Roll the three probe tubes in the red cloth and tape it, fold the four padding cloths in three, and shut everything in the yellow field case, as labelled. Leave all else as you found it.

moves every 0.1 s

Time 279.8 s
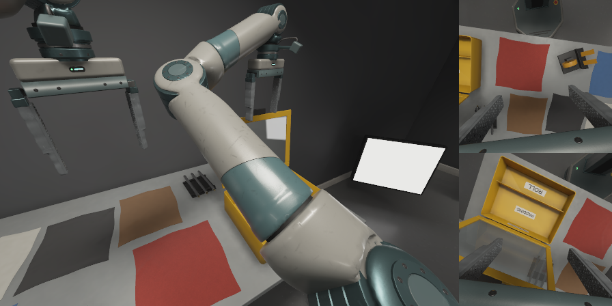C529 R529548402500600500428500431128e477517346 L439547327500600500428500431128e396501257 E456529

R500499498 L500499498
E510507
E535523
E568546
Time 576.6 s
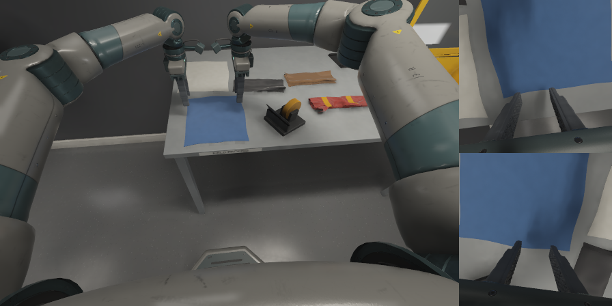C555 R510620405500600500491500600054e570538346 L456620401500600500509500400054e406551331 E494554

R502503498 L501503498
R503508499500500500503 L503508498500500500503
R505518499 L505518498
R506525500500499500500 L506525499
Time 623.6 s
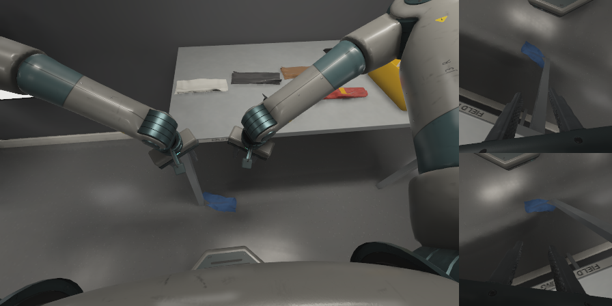C555 R512643342492597524408483536050e587531342 L461641336503597525416516448051e387531321 E494554

R493526492490477493500 L498519491489523504500e495515500
R494528493490477493500 L499520491489523504500e498518502
R494531494490477493500e487524507 L498521492488523505500
R493531494490477494500e488531506 L497523492488523505500
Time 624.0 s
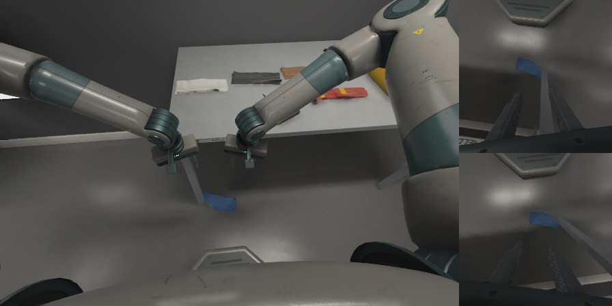C555 R510651340494599513402492517050e583536344 L461646334504599514406508466051e386535321 E494554

R494531494490479494500 L497522493489521504500e507517506
R495528495491481495500 L498520494491519504500e501523504
R495521496493485496500 L498515495493514503500e500522503
R496515497496490497500 L498511496495510502500
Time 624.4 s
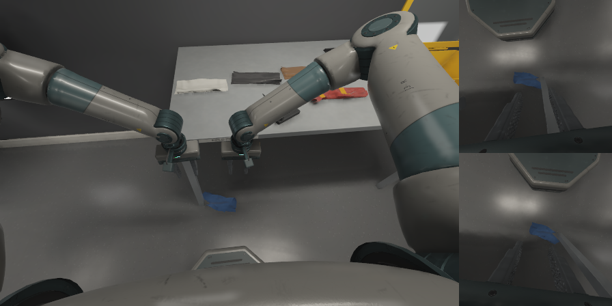C555 R508661339499600501400499494050e579544345 L460653332501600502401501487051e388540323 E494554

R498508498498494498500
hold
L501500499500501500500
hold
R500499499
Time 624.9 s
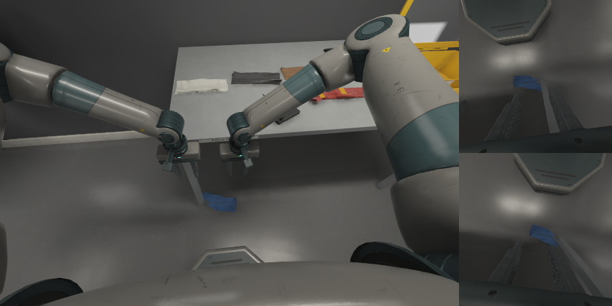C555 R508662338500600500400500491050e576546346 L460655331500600500400500491051e388542323 E494554

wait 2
R500501499 L500501499
R500504499e501506500 L500504499e500506500
R500508499e501511500 L500509499e500510500
R500513499e501516500 L500513499e500515500
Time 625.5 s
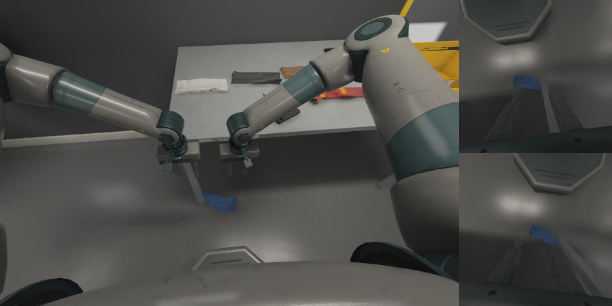C555 R508662338500600500400500491050e576546346 L460655331500600500400500491051e388542324 E494554

R500517499e501519500 L500517499e501519500
R500522499e501523500 L500521499e501523500
R501526499e501528500 L500526499e501528500
R501530499e501531500 L500530499e500532500
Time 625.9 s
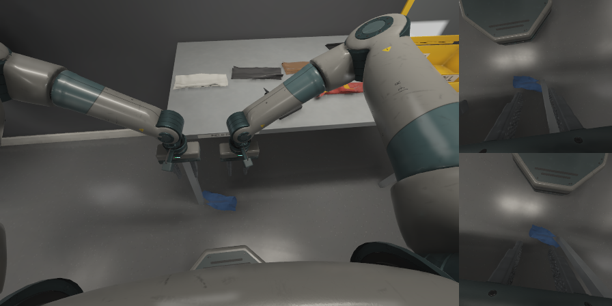C555 R508662338500600500400500491050e576545346 L460654331500600500400500491051e388541323 E494554

R500533499e500535500 L500533500e501535501
R500536499e499536500 L500536500e501537501
R500535499e499536500 L500535500e501536501
R500534499e500534500 L501534499e501535501
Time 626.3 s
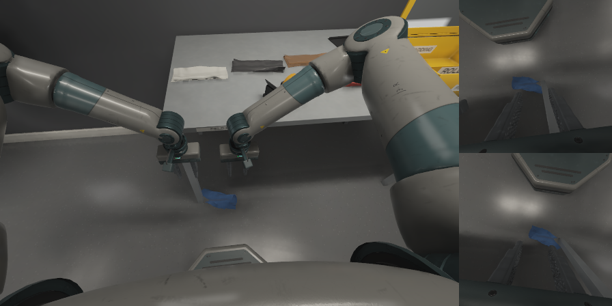C555 R508663338500600500400500491050e576547346 L460656332500600500400500491051e388543324 E494554

R500532500e500534500 L501532498e501534501
R500528500e500529500 L501528498e501530501
R500524500e500526500 L500524499e500526500
R500524499e501526500 L500524500e500526500
